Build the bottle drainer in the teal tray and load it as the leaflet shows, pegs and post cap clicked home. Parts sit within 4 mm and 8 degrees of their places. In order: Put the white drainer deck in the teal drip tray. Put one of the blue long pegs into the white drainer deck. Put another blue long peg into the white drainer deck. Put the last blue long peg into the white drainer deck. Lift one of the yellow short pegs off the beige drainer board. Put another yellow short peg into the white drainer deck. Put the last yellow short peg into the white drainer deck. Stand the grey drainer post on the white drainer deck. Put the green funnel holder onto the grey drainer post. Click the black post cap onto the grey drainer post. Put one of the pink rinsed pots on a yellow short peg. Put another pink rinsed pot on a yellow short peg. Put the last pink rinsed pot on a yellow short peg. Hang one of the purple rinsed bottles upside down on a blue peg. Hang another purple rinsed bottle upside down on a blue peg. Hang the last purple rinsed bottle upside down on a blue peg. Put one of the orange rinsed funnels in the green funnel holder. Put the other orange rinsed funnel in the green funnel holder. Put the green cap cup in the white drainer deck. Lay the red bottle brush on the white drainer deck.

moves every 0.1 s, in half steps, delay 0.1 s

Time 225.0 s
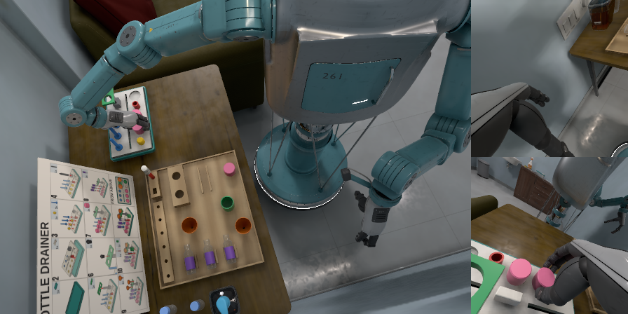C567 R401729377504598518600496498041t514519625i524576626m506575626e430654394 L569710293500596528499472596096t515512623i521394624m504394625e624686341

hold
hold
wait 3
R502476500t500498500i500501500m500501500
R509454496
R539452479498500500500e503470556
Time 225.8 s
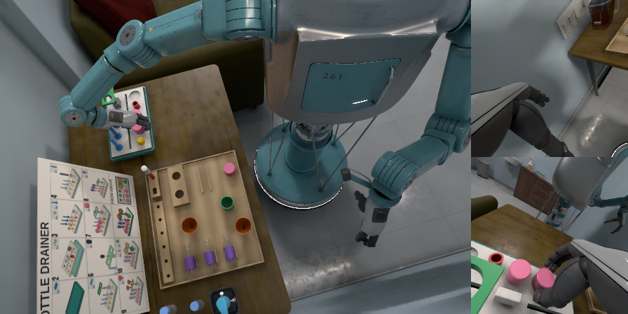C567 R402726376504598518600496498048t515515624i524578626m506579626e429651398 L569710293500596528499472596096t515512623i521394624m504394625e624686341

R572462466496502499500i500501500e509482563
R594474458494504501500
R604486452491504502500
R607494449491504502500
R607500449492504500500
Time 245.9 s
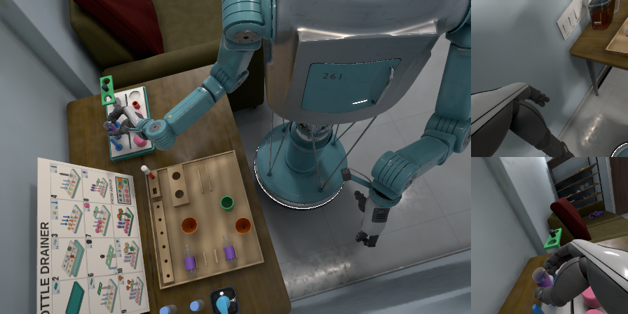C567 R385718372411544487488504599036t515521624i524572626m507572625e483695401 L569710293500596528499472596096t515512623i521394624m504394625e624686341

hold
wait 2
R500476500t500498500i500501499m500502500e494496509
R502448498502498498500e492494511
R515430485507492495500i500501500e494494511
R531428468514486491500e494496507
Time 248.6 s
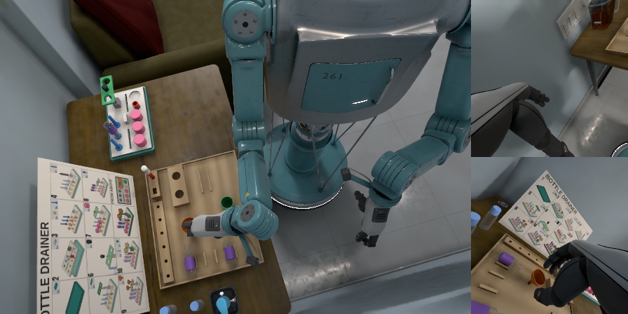C567 R471712281484598515401485496040t515519624i524574625m507574625e499689345 L569710293500596528499472596096t515512623i521394624m504394625e624686341

R561554431522474482500e516462442
R551568441517480485500e508464451
R530568463513484488500e503474468
R516558483510488492500e495486483
R505534495505494495500
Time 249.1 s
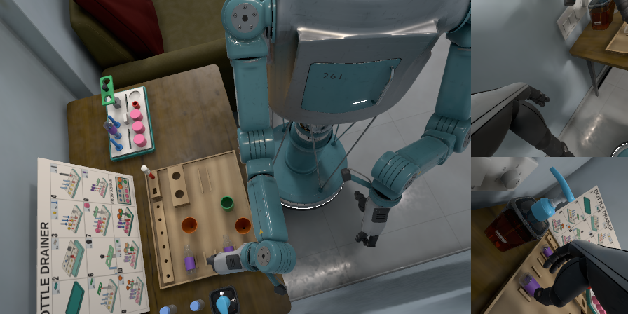C567 R482728269492595530403499477040t515519624i524574625m507574625e502681334 L569710293500596528499472596096t515512623i521394624m504394625e624686341

hold
R498502500
hold
R498504502
R498518500
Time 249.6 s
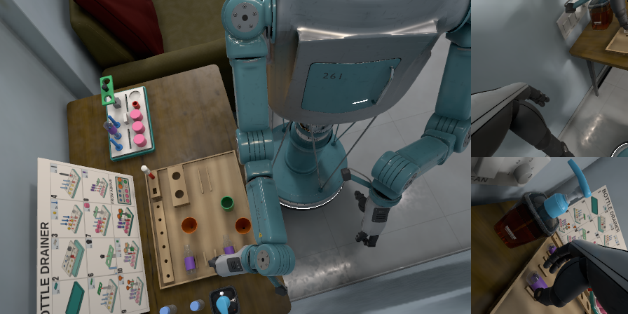C567 R482729269492595530403500476040t515519624i524574625m507574625e501681334 L569710293500596528499472596096t515512623i521394624m504394625e624686341

R498532500
R498536500
R500530500
R500518500
hold
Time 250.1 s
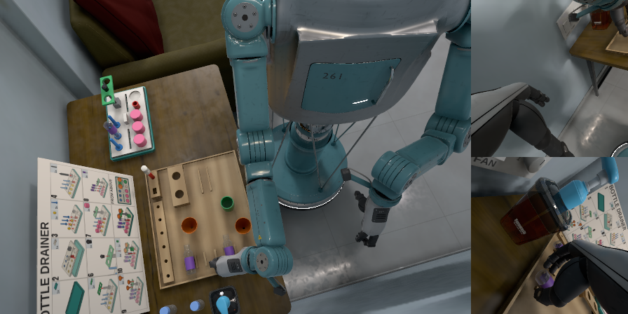C567 R482737269492595530403500476040t515519624i524574625m507574625e502680333 L569710293500596528499472596096t515512623i521394624m504394625e624686341

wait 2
Rt500505500i500495500m500496500
hold
Rt500505500i500495500m500496500
Rt500504500i500494500m500496500
Rt500504500i500495500m500496500
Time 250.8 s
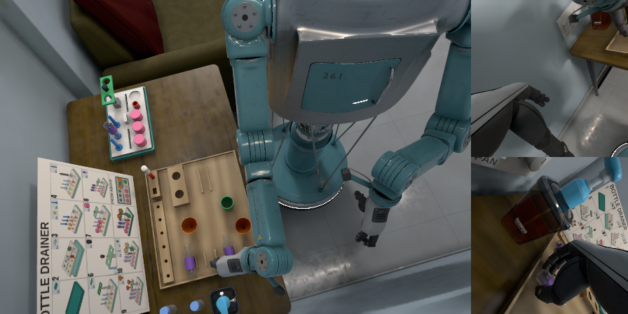C567 R482737269492595530403500476031t515524624i524569625m507570625e502681333 L569710293500596528499472596096t515512623i521394624m504394625e624686341

Rt500504500i500494500m500496500
Rt500504500i500494500m500496500
Rt500499500i499499500m500496500
Rm500496501
Rt501503499i499497499m499500500
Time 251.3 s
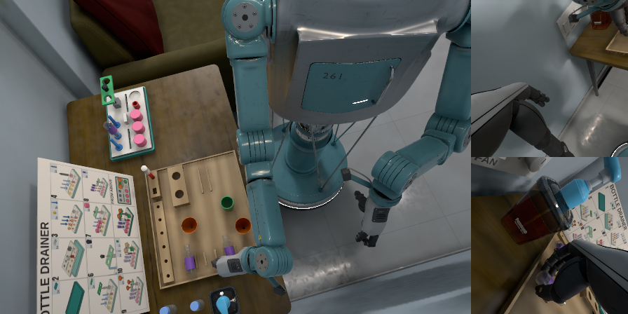C567 R482737269492595530403500476024t514525625i524564626m507565625e502681333 L569710293500596528499472596096t515512623i521394624m504394625e624686341

Rt501509498i500494498m500499499
Rt501513497i500493498m500498498
R500492500t501511498
R500476500498500500500i499494499m500497499
R495454503496502499500t502510498
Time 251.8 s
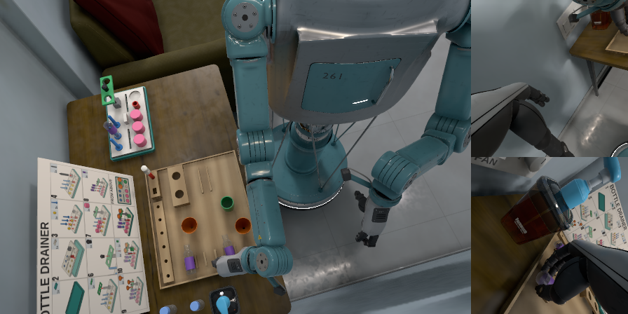C567 R482736269493595530403500476022t514527624i525562625m507565625e501681334 L569710293500596528499472596096t515512623i521394624m504394625e624686341

R486430507494502499500
R464416517488502500500
R436418532484504501500t502511498i498493498m499496499
R411436545484504501500
R395458552484504499500
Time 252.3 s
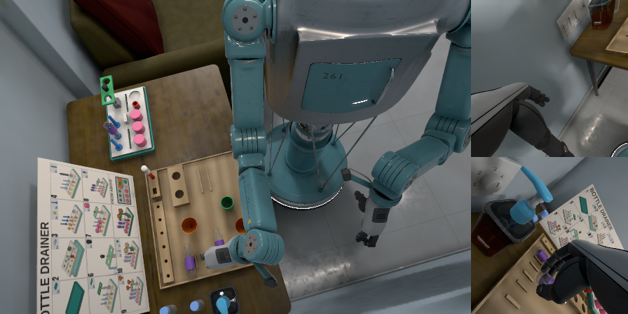C567 R472717273494598519402498478022t515527624i524563626m506564625e492687342 L569710293499596528499472596096t515512623i521394624m504394625e624686341

R389474553484504499500m500496498
R387478552484504501500e433516560
R389480555485502501500
R390482559486502499500
R394482566486504499500
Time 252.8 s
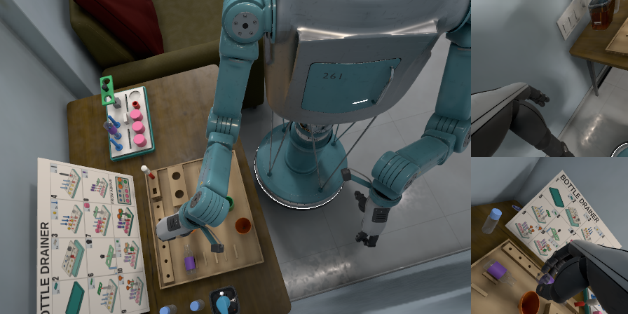C567 R443710287495600504402496481022t515527624i524563626m506564625e476692359 L569710293499596528499472596096t515512623i521394624m504394625e624686341

R398482571485504501500
R402480578480506500500
R407480585469506500500
R415482593459508500500
R422484600449510498500
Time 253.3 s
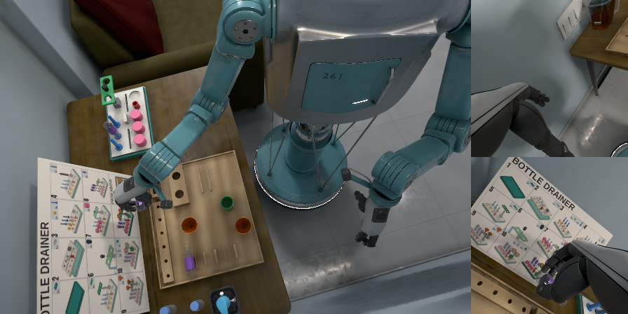C567 R416704307496598483401493487022t515527624i524563626m506564625e470694381 L569710293499596528499472596096t515512623i521394624m504394625e624686341

R427484607441512498500e541508607
R432486613439514498500e550504602
R439486616439514498500
R445486617439514498500
R451488610437512499500
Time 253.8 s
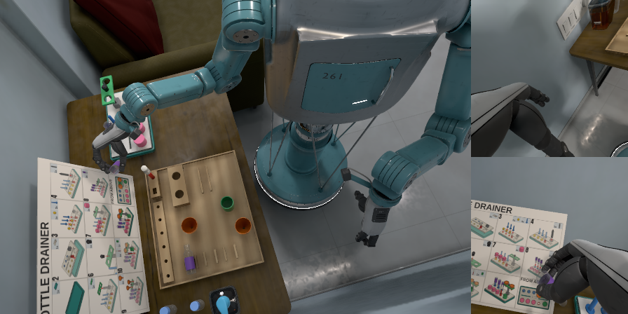C567 R398700334494576435400493501022t515527624i524563626m506564625e482694406 L569710293499596528499472596096t515512623i521394624m504394625e624686341

R457492599435512499500
R464496586441512498500
R469496573455512499500
R474502558470508498500
R481512541482504498500
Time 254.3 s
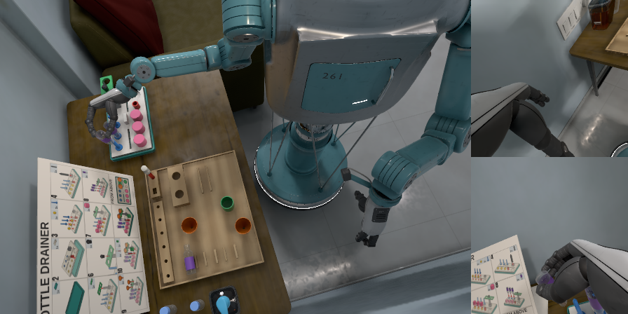C567 R388696357486537408401498514022t515527624i524563626m506564625e488690418 L569710293499596528499472596096t515512623i521394624m504394625e624686341

R489514522490502500500
R496508509
hold
hold
hold
R500500498
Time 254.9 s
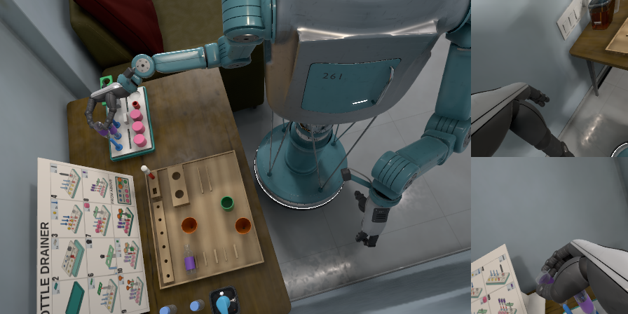C567 R386698362485531406401500515022t515527624i524563626m506564625e488690418 L569710293500596528499472596096t515512623i521394624m504394625e624686341

R501500496t500511497i499492497m500497499
hold
hold
hold
R500502502499500494500
R498504502498500489500
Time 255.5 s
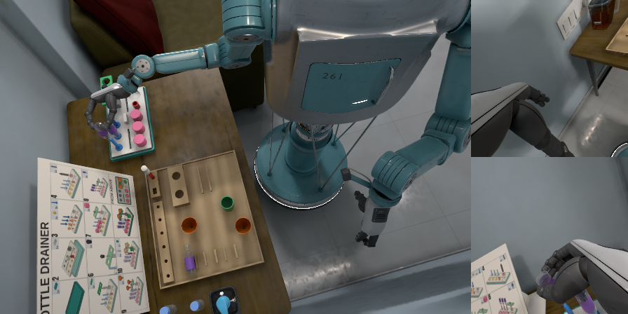C567 R386698361485531406401500515021t513527624i524562625m506564625e487690418 L569710293500596528499472596096t515512623i521394624m504394625e624686341

R497504504496500489500
R497504504496500489500t503511497i499493498
R498510502
R500516500
R500528500
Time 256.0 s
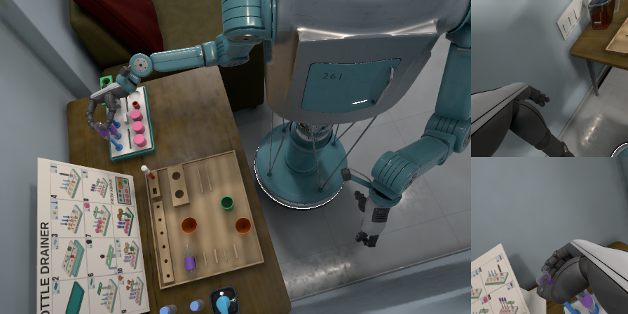C567 R385700362488530405402509515022t514527624i524562625m506564625e486689418 L569710293500596528499472596096t515512623i521394624m504394625e624686341

R500538500
R500542500
R500544500
R502544500
R500540500
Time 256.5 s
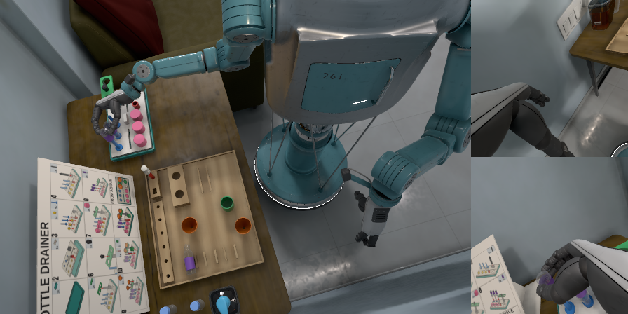C567 R385710362488529405402508515022t514527624i524562625m506564625e487692414 L569710293500596528499472596096t515512623i521394624m504394625e624686341

R500528500
R500516500
hold
hold
hold
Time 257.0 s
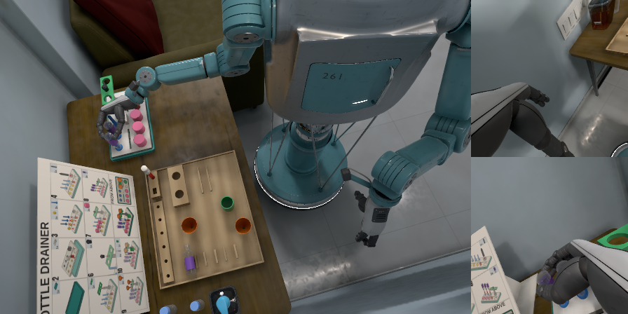C567 R385716362488529405402509515022t514527624i524562625m506564625e486692412 L569710293500596528499472596096t515512623i521394624m504394625e624686341

hold
hold
R500500502
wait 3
Rt501506499i499496499m500498499
Rt501500500i500499500m500499500
Rt500499500i500501500m500501500
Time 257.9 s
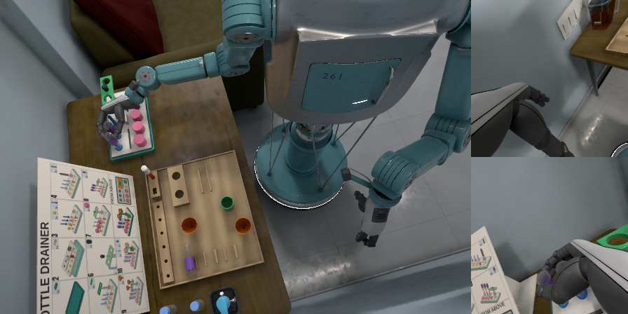C567 R385716362488530405402509515023t514526624i524563626m506564625e486692412 L569710293500596528499472596096t515512623i521394624m504394625e624686341

Rt500499500i500502500m500502500
Rt500498500i500503500m500503500
Rt500498500i500503500m500503500
Rt500495500i500508500m500505500
Rt501497500m500505500
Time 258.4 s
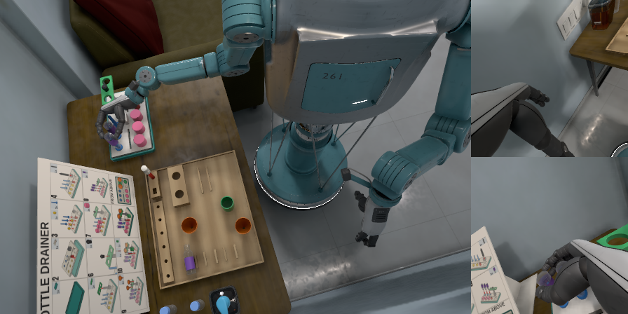C567 R385716362488530405402509515030t514523624i524567626m506569625e486692412 L569710293500596528499472596096t515512623i521394624m504394625e624686341

hold
Rt501500500
hold
hold
R500476500t500499500i500501499m500502500
R503452496
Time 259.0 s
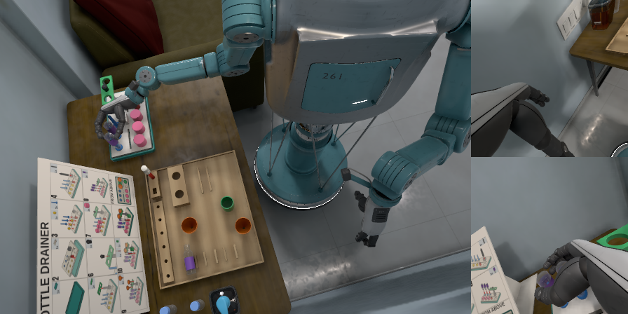C567 R385714362488530405402508515037t515521624i524573626m507573625e486692413 L569710293500596528499472596096t515512623i521394624m504394625e624686341

R517446475504498501500i500501500e512492519
R535454448510496500500e519498508
R551470423520492502500e524506493
R560488408526488503500e524516474
R564498399532486505500
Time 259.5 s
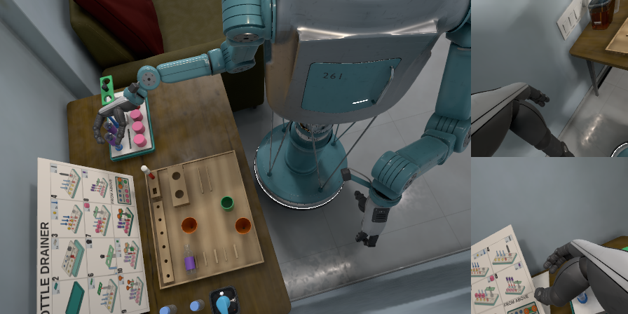C567 R396705347492542409401505511039t515520624i524574626m507574625e491693413 L569710293500596528499472596096t515512623i521394624m504394625e624686341

R566504397538486504500
R566508399536488503500e505514456
R565510403530490504500e503512458
R563512403528490504500e494510460
R566512399528490504500e478506467
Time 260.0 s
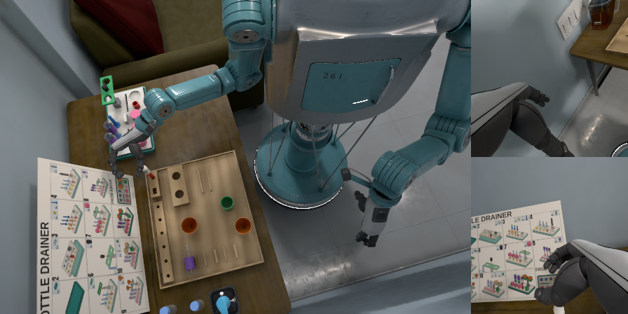C567 R414708321499567425400500501039t515520624i524574626m507574625e493697400 L569710293500596528499472596096t515512623i521394624m504394625e624686341

R566512399526490503500e456500475
R566512399526490503500e436498473
R566512399526488501500e423492459
R565514401528488502500e440494433
R565516401532488505500e469498402
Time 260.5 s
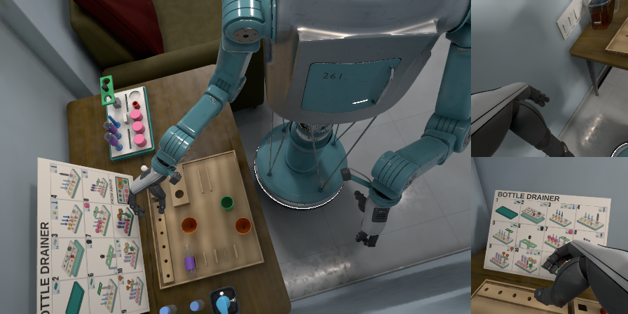C567 R432712294503583444400498492039t515520624i524574626m507574625e479696389 L569710293500596528499472596096t515512623i521394624m504394625e624686341

R568518398534486503500e489496383
R566522397536486503500e499488377
R563530403536486503500
R557540414528490504500
R550548429516492501500
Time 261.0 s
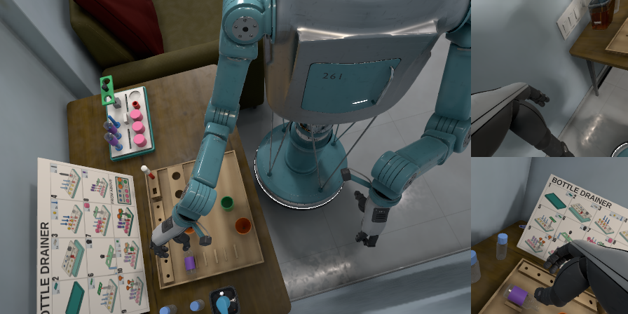C567 R448720270504596473402499481039t515520624i524574626m507574625e480693358 L569710293500596528499472596096t515512623i521394624m504394625e624686341

R532550454510494500500
R517546477508496500500
R506528491
hold
R500500502500500500500
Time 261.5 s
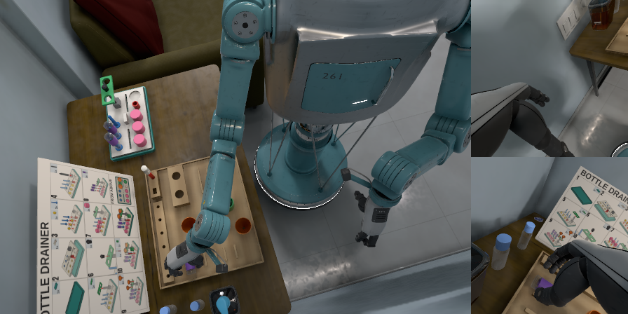C567 R453729263505598479403500478039t515520624i524574626m507574625e483691352 L569710293500596528499472596096t515512623i521394624m504394625e624686341

hold
R500504500
R498518500
R498532500
R500536500
R500530500
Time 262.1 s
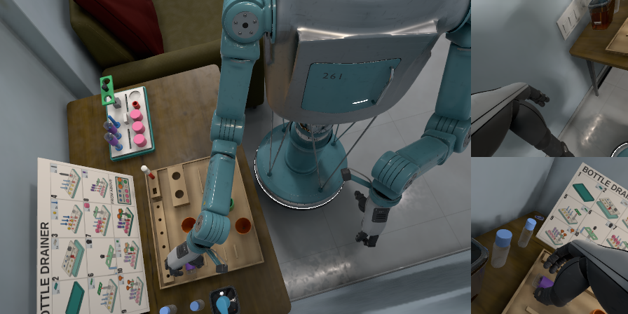C567 R453733263505598480403500478039t515520624i524574626m507574625e483691352 L569710293500596528499472596096t515512623i521394624m504394625e624686341

R500518500
hold
hold
R500500500502500500500
hold
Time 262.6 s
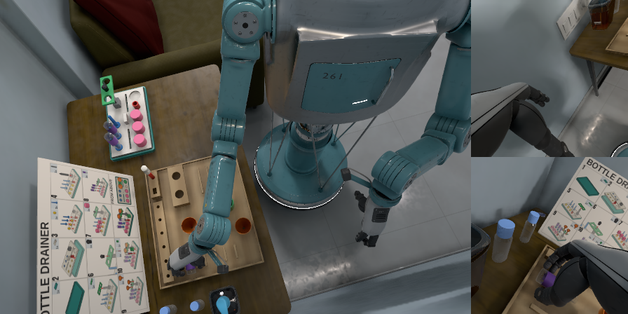C567 R453737263505598480403500478039t515520624i524574626m507574625e483691352 L569710293500596528499472596096t515512623i521394624m504394625e624686341

hold
Rt500503500i500497500m500498500
Rt500505500i500495500m500496500
Ri500495500m500496500
Rt500504500i500494500m500496500
Rt500504500i500494500m500496500
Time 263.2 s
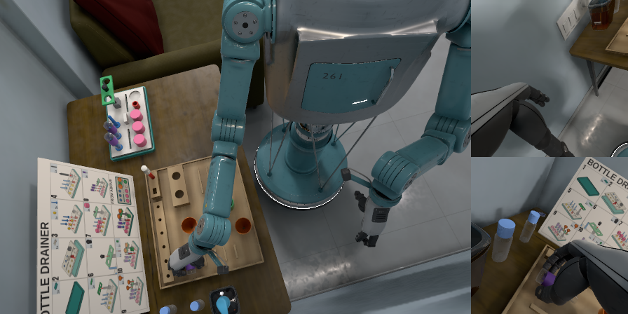C567 R453737263505598480403500478030t515524624i524569626m507571625e483691352 L569710293500596528499472596096t515512623i521394624m504394625e624686341

Ri500494500m500501500
Rt500504500i500494500
Rt500502499i500498499m500498499
Rt501506498i499497498m500495499
Rt501508498i499496498
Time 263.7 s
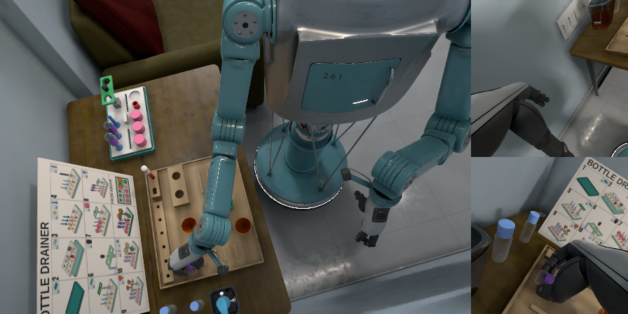C567 R453737263505598480403500478026t515526624i524564626m507570625e483691352 L569710293500596528499472596096t515512623i521394624m504394625e624686341

R500498500t501509498m500495499
R502486500500498500500t501509498i499494498
R502470502500492500500
R501450506500476500500
R501436515500458500500i499494499e453502539
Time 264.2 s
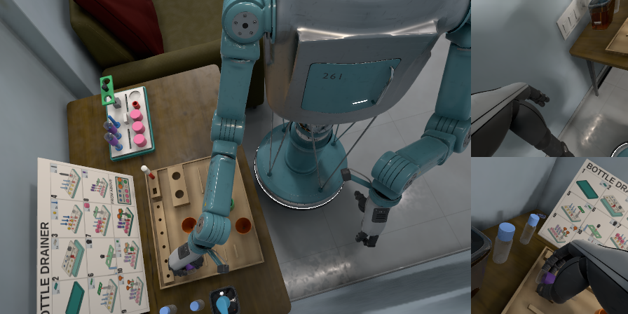C567 R453732264505598481404500473022t515528624i524564625m507567625e482691354 L569710293500596528499472596096t515512623i521394624m504394625e624686341

R507432536500444500500
R515438558500434498500
R519456565500432498500
R518474563500432498500
R515488556500432498500
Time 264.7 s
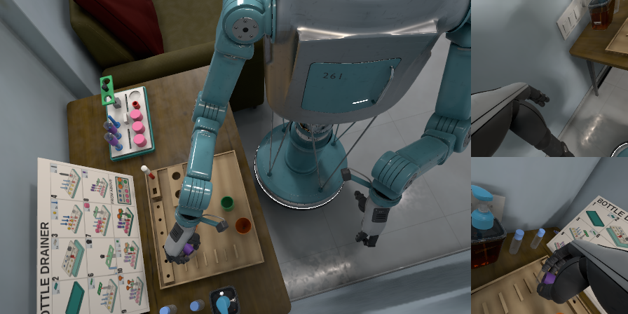C567 R457717276515598486432500427022t515528624i524564626m507567625e465691373 L569710293499596528499472596096t515512623i521394624m504394625e624686341

R514494552500432498500
R515500556500432498500
R518504563500432498500
R522508572500432498500
R524512581500432498500
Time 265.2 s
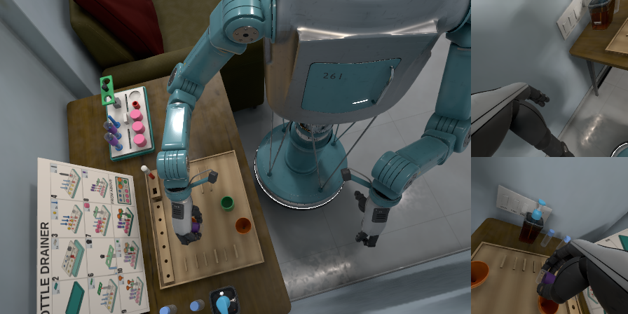C567 R461717292520598498488500401022t515528624i524564626m507567625e449681390 L569710293499596528499472596096t515512623i521394624m504394625e624686341

R525516585500432498500
R523518584500432498500
R523518578500432498500
R520518570500432500500
R518516561500432500500
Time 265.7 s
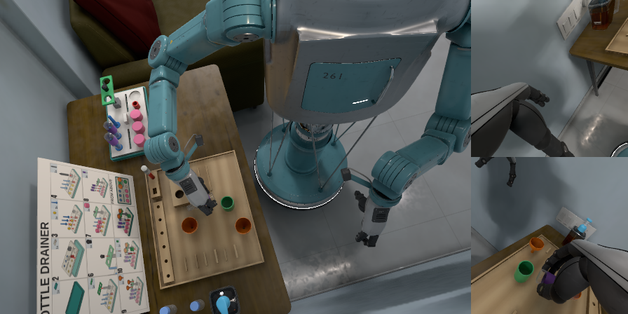C567 R468721314518598510549500413022t515528624i524564626m507567625e441670400 L569710293500596528499472596096t515512623i521394624m504394625e624686341

R517516555502432498500
R516516552502434498500
R517518555500440500500
R519530565500454500500
R522540572500468500500
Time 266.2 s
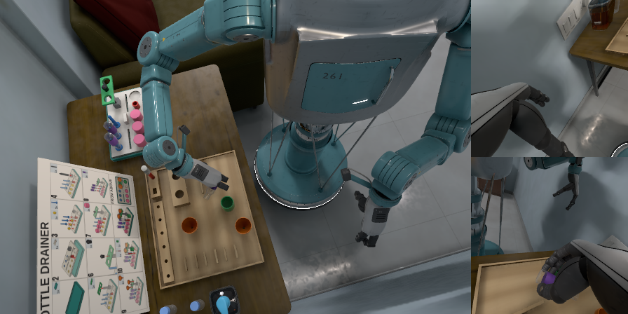C567 R473726330509598518589500455022t515528624i524564626m507567625e438666399 L569710293500596528499472596096t515512623i521394624m504394625e624686341

R517542555502476500500
R508536528502480500500
R502522509
hold
R500500500500500500500t503508498i499493498
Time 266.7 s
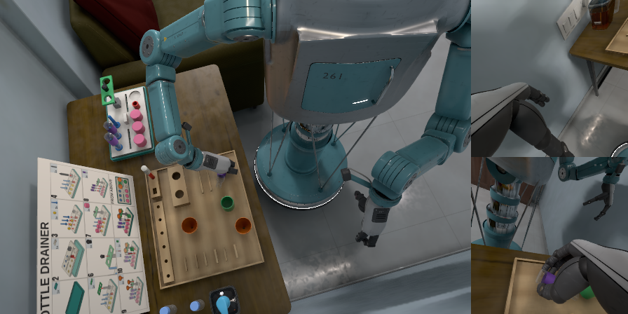C567 R475734340506598520596500471022t515528624i524564626m507567625e439667401 L569710293500596528499472596096t515512623i521394624m504394625e624686341

hold
hold
R500504498
R500508500
R500510500
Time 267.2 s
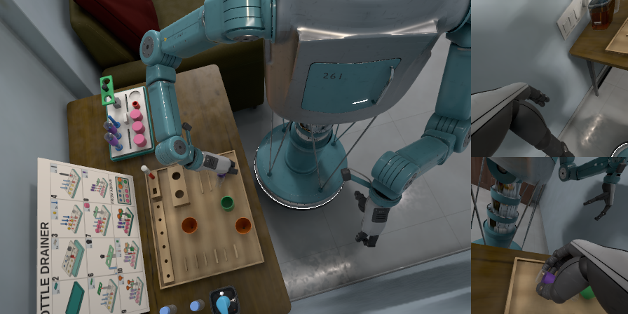C567 R475735340506598520596500471022t516528624i524564625m507567624e439667400 L569710293500596528499472596096t515512623i521394624m504394625e624686341

R500510500
hold
hold
R500502500t500508498
hold
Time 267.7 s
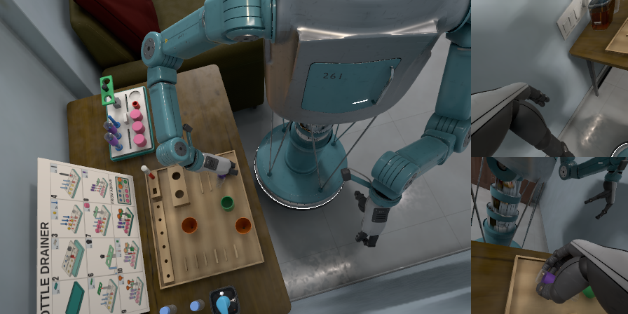C567 R475736340506598520596500471022t516528624i524564625m507567624e440668400 L569710293500596528499472596096t515512623i521394624m504394625e624686341

hold
hold
Rt501504499i499497499m500499500
Rt501500500i500501500m500499500
Rt500499500m500501500
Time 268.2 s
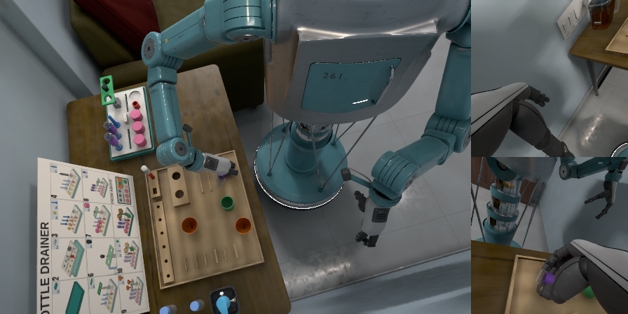C567 R475736340506598520596500471023t515528624i524565625m507567625e440668400 L569710293500596528499472596096t515512623i521394624m504394625e624686341

Rt500498500i500502500m500502500
Rt500498500i500502500m500503500
Rt500497500i500503500m500503500
Rt500497500i500505500m500503500
Rt500497500i500505500
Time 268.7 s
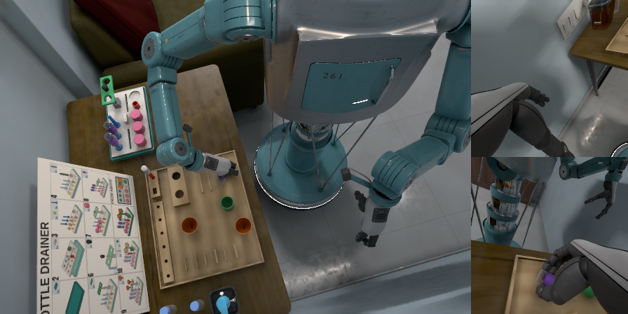C567 R475736340506598520596500471030t515525624i524568626m507570625e440668400 L569710293500596528499472596096t515512623i521394624m504394625e624686341

hold
Rt500498501
Rm500501501
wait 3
R502498502485500503500t500497500i500503500m500503500e509500526
R503496507470498508500
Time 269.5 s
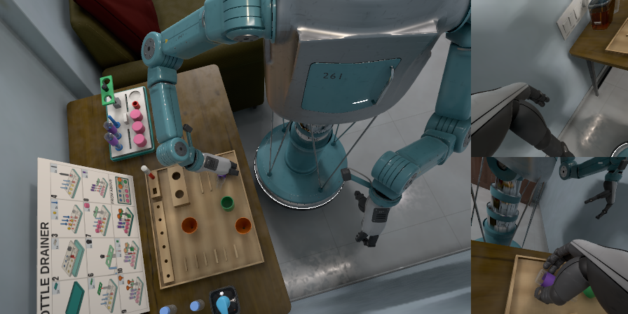C567 R475736339506598519596500471036t515521625i524573626m507573626e440668402 L569710293500596528499472596096t515512623i521394624m504394625e624686341

R504496511455496511500
R503496513446496513500
R501496513442496515500
R501496513439496516500
R501498513439496516500
